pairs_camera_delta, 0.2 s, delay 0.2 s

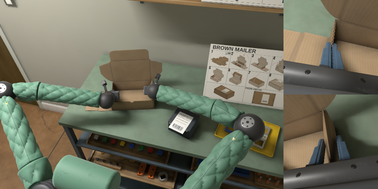R 65 -25 1556, -2 -4 100, 100 3 2, 27. L -179 -15 1567, 5 -23 97, 100 -5 -6, 2. Base. Camera 2100, -7 -68 -73

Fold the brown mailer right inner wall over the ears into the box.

R: position x=+5 y=+0 z=+4 rotation rx=-0.8 ry=+3.8 rz=-3.8 grip=-18 | L: position x=+0 y=+3 z=+6 rotation rx=-1.4 ry=+0.1 rz=+0.1 grip=-2 | base forward=+0 left=+0 turn_left=+0.0
